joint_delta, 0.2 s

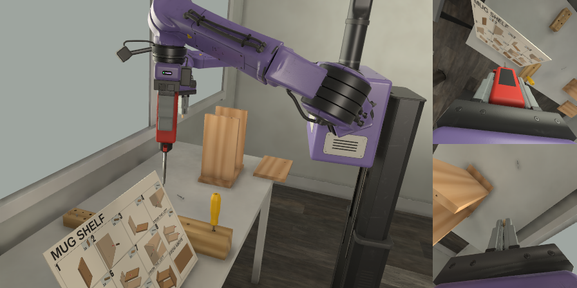R joints 103 35 71 64 74 101 -144, 631 -262 1070, 0 0 -100, 65 76 0, 6. L joints 151 71 48 92 58 133 -17, 460 451 1243, 2 0 -100, 28 -96 1, 46. Torso joints 843. Base. Camera 227 1136 1458, 17 -93 -34, -98 -20 7

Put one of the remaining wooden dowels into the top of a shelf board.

R529556497598490507541494 L503501500502498503499490 B500500500
